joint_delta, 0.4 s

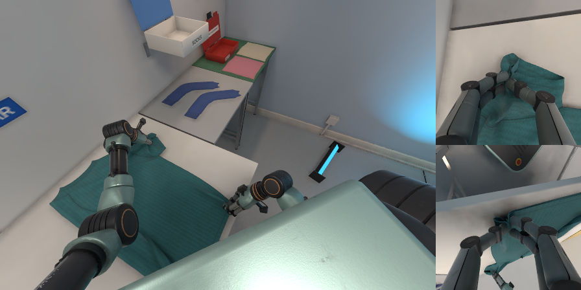R joints -34 13 132 41 -81 -121, 278 -141 825, 19 54 -82, -66 69 30, 0, tips 0 -7 143, 12 10 146, -12 9 145. L joints 36 -10 59 0 -65 42, 711 104 845, 49 -18 -85, -71 -64 -27, 0, tips 0 5 143, 12 -8 145, -12 -10 145. Torso joints 733. Base. Head -22 54. Camera 120 -29 1484, 54 -22 -81, -38 -92 0

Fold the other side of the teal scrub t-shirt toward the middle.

R501503519518475504500t500503499i500498500m500499500 L487520569538433506501t500494497i500507497m500506498 B500500500
